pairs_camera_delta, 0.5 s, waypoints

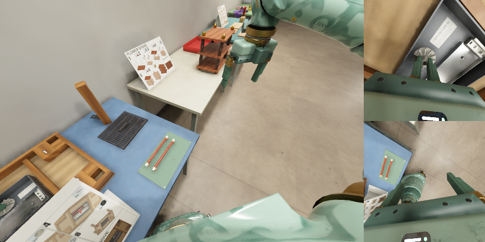R 203 -143 423, 0 64 77, 97 -20 17, 110. L -723 339 477, 0 64 77, 99 8 -7, 14. Base. Head -15 50. Camera 623, 0 -64 -77

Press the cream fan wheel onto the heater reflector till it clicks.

R: position x=+0 y=+0 z=+0 rotation rx=-0.2 ry=+0.0 rz=+0.0 | L: position x=+0 y=-2 z=-3 rotation rx=-0.1 ry=+0.3 rz=+0.0 grip=+16 | base forward=+0 left=+0 turn_left=+0.0
